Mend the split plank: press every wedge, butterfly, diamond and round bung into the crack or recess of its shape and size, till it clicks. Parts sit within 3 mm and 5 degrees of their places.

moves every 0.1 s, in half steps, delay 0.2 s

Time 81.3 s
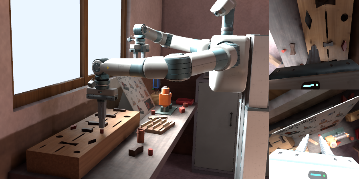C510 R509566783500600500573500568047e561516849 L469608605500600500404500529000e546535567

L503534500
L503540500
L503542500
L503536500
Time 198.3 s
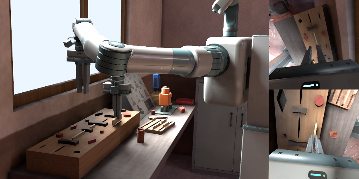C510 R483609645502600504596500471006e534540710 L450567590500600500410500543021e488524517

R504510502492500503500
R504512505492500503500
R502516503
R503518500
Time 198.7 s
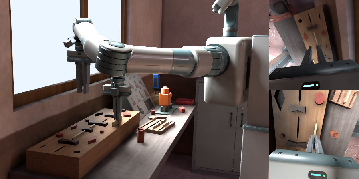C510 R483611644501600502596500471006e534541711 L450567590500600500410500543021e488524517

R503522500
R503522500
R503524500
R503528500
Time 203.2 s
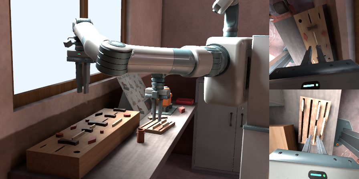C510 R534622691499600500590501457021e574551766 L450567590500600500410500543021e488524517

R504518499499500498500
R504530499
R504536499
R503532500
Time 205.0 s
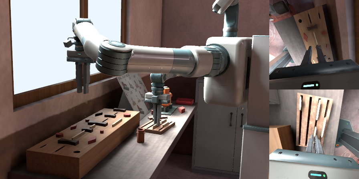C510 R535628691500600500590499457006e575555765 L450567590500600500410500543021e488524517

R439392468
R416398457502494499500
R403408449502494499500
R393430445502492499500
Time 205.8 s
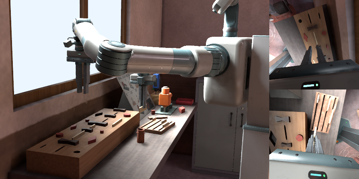C510 R513601680502600501592499461006e556537751 L450567590500600500410500543021e488524517

R375498438502492503500
R375500438502492503500
R376500439502492503500
R384506444502492503500
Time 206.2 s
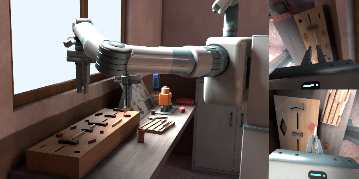C510 R492600670503600503594498465006e544535735 L450567590500600500410500543021e488524517

R396512450502494503500
R423528462502494503500
R449538475
R475540489
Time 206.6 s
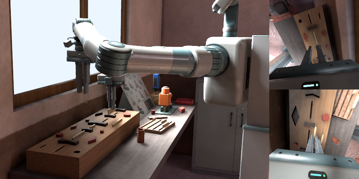C510 R473601661503600504595498469006e535534715 L450567590500600500410500543021e488524517

R490532497
R498520501
hold
hold
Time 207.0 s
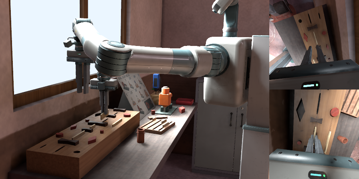C510 R466606658502600505596499471006e533537707 L450567590500600500410500543021e488524517

hold
hold
R504504499
R504510499
R504512495501500502500
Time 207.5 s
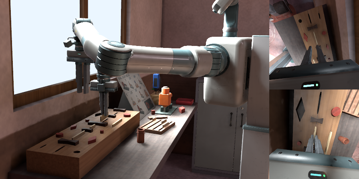C510 R466608658502600505596500471006e533537707 L450567590500600500410500543021e488524517

R501512494
R502510496497500502500
R504510502491500504500
R504512505490500503500
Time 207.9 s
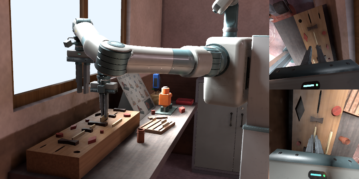C510 R466610657502600505596500471006e533538706 L450567590500600500410500543021e488524517

R505516504
R504520502
R503522500
R503524500
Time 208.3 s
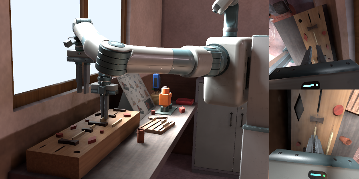C510 R466612657500600501596500471006e534541709 L450567590500600500410500543021e488524517

R503524500
R503526500
hold
R503512500
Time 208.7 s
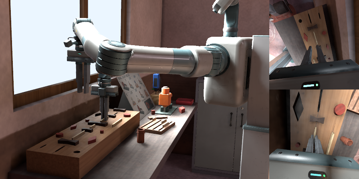C510 R466614657500600500596500471006e534542709 L451567590500600500410500543021e488524517

R504498502
R504494502
hold
hold
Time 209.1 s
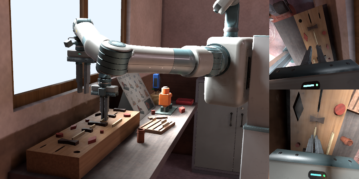C510 R466614657500600500596500471006e534542709 L450567590500600500410500543021e488524517

hold
hold
hold
R503494500500500500510
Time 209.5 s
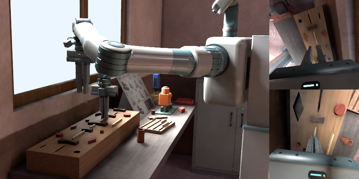C510 R466614657500600500596500471006e534542709 L450567590500600500410500543021e488524517

R503490500
R503480500
R504466502 L504498502
R510438510 L511498512
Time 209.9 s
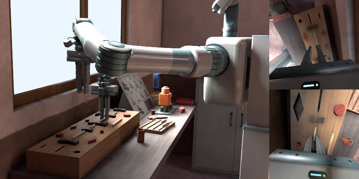C510 R466613657500600500596500471016e534541709 L450567590500600500410500543021e488524517

R519410523500498500540 L523498528
R536394543500496500500 L543498555
R550390565500492500500 L565498581
R562396581500490500500 L580498602
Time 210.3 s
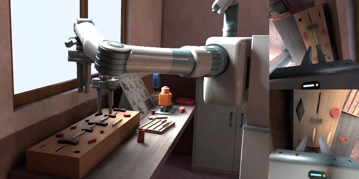C510 R467603659500600500596500471056e534537712 L452567592500600500410500543021e487524518

R565400589500490500500 L588496614
R569402591500490500500 L592498619e454488586
R570402592499490498500 L593498620e454482596
R573404593500490497500 L594498622
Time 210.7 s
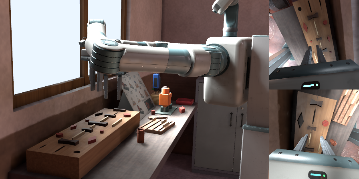C510 R476587671499600500597501476056e539527726 L464567608499600500410499543021e482523526

R573408596500488497500 L596498621
R577426602502488499500e571442590 L596498621
R582444608500488500500e583446596 L594498622
R587468612499488498500 L594506622
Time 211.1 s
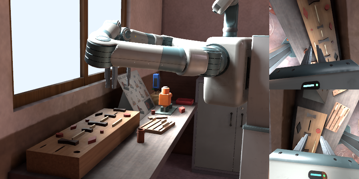C510 R487572686499600500598501482056e548519741 L479567627499600500410499543021e475520543

R590482615499486498500 L594516622
R588494617500486497500 L592538616
R588498617500486497500 L586556611e488518633
R588500617500488497500 L584572605502502499500
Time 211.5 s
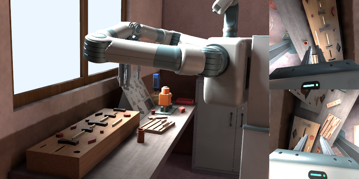C510 R501567704499600500599501489056e563513757 L493569646499600500410499543021e470518564

R590498615500488500500 L579582601
R590498615500486500500 L581588600
R590498615500486500500 L578590599
R588498617502486499500 L577592598
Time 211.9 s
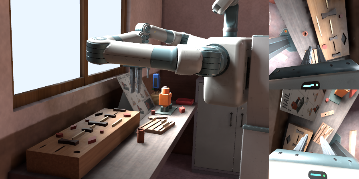C510 R515567722499600500600501496056e580515771 L506580663499600499410500544021e468522586

R588498617502488499500e617508551 L577592598
R587498615502488499500 L575592596
R587498615502486499500 L577590598
R587498615502486499500 L577590595
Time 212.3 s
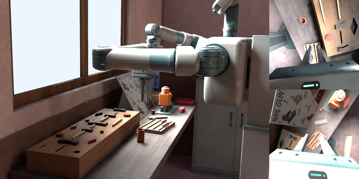C510 R529567741499600500600501504056e599517781 L518595679500600499410500544021e471531606

R587498615502486499500 L577590598
R588498614502488499500 L577588598e559554608
R586498611500488500500 L578584599
R582498606499488498500 L577570598
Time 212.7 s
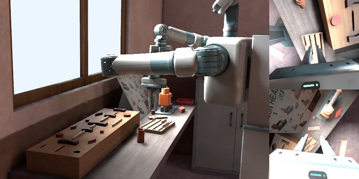C510 R543567760499600500599501512056e618519787 L531610695500600499410500544021e479541625

R575496596500488497500 L574554594
R557496575502490499500e558502502 L560532575
R539496550 L542514554
L523502528
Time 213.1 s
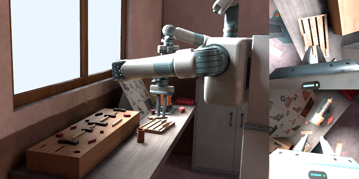C510 R556567777500600499598500518056e635522789 L543621710500600499410500544021e490548642

R509498508
R503498500
hold
hold
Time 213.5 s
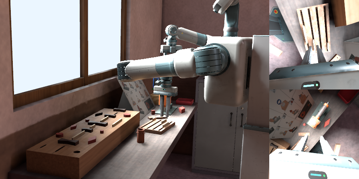C510 R559567782500600500598500520056e641522789 L547622716500600500410500544021e496550648

hold
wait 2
R498496494 L499498496
R498496491
hold
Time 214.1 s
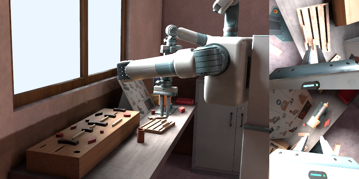C510 R560567782500600500598500520056e641522789 L547622716500600500410500544021e496550648

hold
hold
hold
L499508498
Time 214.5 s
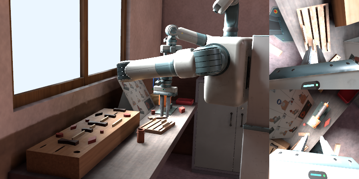C510 R559567782500600500598500520056e641522789 L547622716500600500410500544021e495550648

L499516498499500498500
L499528498
L500532500
R500498497 L500530500
L502524499
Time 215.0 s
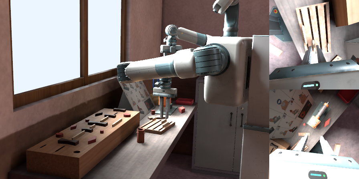C510 R559567782500600500598500520056e641522789 L547625716500600499410501544021e496551648

L500514497
hold
hold
L500500497501500502479
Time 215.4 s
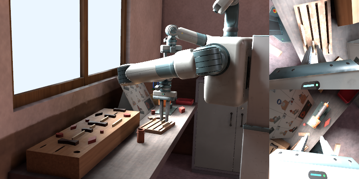C510 R559567782500600500598500520056e641522789 L547629716500600499410501544021e496554648

hold
hold
hold
L502496499
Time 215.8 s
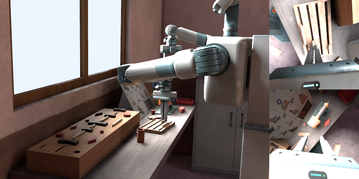C510 R559567782500600500598500520056e641522789 L547630716500600500410500544006e496554648

L502484499
L500466497
L496436491
L489410481
L475394459
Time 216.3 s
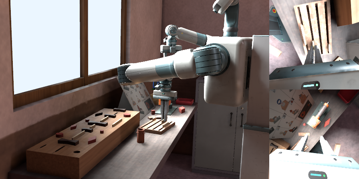C510 R559567782500600500598500520056e641522789 L547628716500600500410500544006e496553648

L461390437499498498500
L445398414e440438428
L437410400497498500500e436444413
L428432389497498500500e435456399
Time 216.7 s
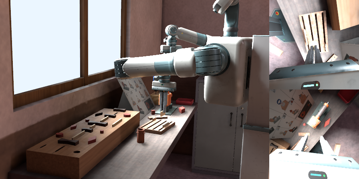C510 R559567782500600500598500520056e641522789 L543613711500600500410499544006e491545644

L425456381497496500500e437470387
L421480375496496501500
L419490373
L418496374497496502500
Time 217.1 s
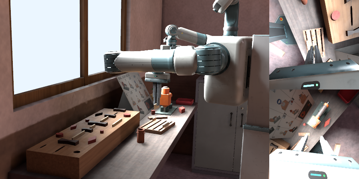C510 R559567782500600500598500520056e641522789 L532601695500600500410500543006e480537628

L419498373
L419500373498496501500
L419500373497496500500
R500498497 L419500373497496500500
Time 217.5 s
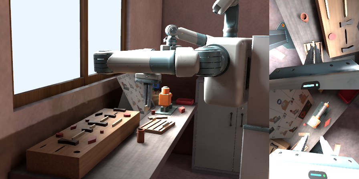C510 R559567782500600500598500520056e641523789 L519600676499600499409500541006e472536607

L419498373497496500500
L419498373497496502500
L419498373e511488346
L419500373497496502500
